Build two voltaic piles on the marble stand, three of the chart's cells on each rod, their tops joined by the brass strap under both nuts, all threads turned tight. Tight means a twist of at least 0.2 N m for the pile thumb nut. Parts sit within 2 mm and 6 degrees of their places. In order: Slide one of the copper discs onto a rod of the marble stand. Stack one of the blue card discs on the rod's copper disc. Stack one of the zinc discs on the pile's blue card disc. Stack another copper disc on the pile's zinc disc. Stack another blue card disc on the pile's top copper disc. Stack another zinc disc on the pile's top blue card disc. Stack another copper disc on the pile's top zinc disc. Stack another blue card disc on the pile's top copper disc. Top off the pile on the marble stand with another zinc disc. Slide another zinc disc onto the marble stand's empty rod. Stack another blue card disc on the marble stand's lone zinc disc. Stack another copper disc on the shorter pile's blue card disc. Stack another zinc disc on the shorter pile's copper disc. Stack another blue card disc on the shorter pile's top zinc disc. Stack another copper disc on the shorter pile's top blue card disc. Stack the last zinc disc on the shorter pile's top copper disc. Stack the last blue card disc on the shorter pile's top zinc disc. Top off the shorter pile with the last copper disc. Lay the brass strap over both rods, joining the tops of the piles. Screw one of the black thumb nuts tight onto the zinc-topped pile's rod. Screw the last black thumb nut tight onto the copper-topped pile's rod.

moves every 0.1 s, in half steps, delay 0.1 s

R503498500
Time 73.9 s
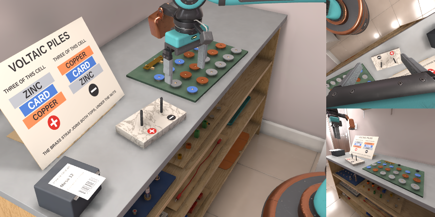C536 R516638473500600500425500433110

E506511
E520536
E537567
E550589
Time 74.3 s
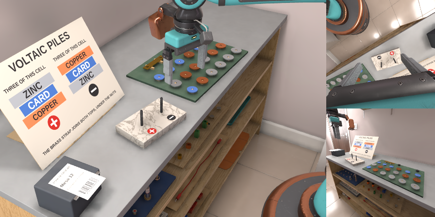C536 R516638473500600500425500433110

E551590
E539568
hold
hold
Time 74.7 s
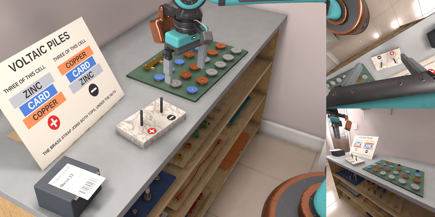C536 R516638473500600500425500433110

hold
hold
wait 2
R504498504
R510504522
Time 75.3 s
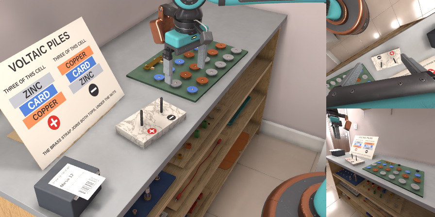C536 R516638473500600500425500433110

R517514550
R528528589
R535542620500502500460
R541550641500506500460
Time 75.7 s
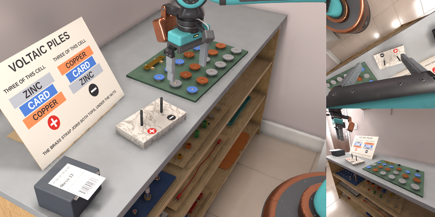C536 R518641483500600500425500434109

R543554648501508501460
R544558650502510501477
R546562649502510501500
R546566649503510500500
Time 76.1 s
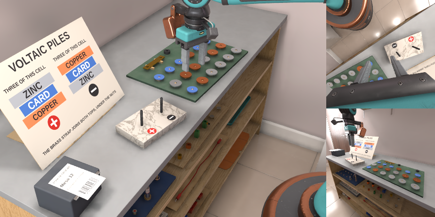C536 R525651506500600499422499437055

R545570646503508500500
R542574644503508500500
R541582639503508500500
R538594630503508500500
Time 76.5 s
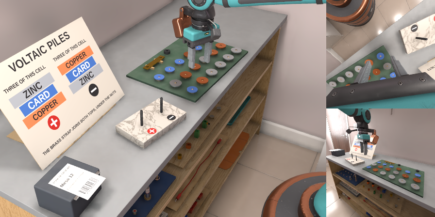C536 R532664533500600499419499441055

R535604616503508500500
R528600586
R519586554502504501500
R509556526
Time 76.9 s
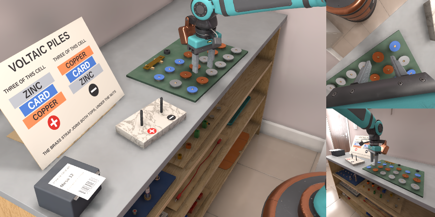C536 R536679548500600499417500444055

R505528511
hold
hold
hold
hold
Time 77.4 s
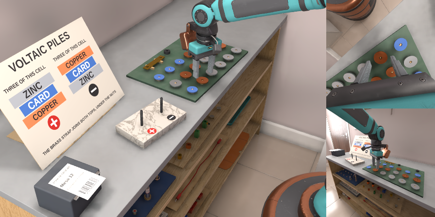C536 R537685551500600500417500445055

hold
R501496498
hold
hold
R503496499
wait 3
R501510498
R501520498
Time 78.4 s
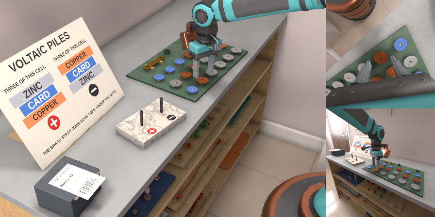C536 R537685551500600500417500445055

R501528498
R503528499
R503524499
R503516499
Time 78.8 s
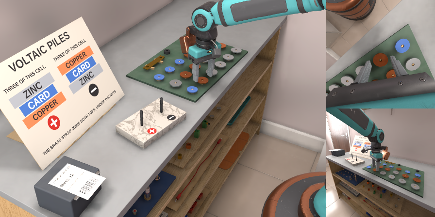C536 R537689550500600500417500445055

hold
hold
R500500500
hold
hold
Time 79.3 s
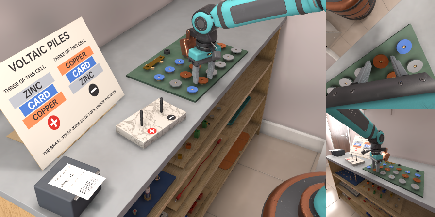C536 R537691551500600500417500445055

hold
R503496499500500500460
R503496499500500500460
R503498499500500500460
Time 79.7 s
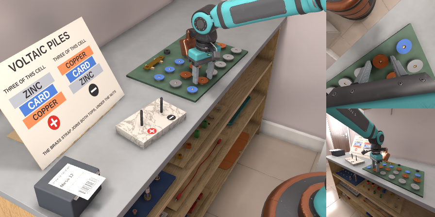C536 R537691551500600500417500445040

R501498498500500500490
R501484498500500500490
R501458498500500500490
R492424487
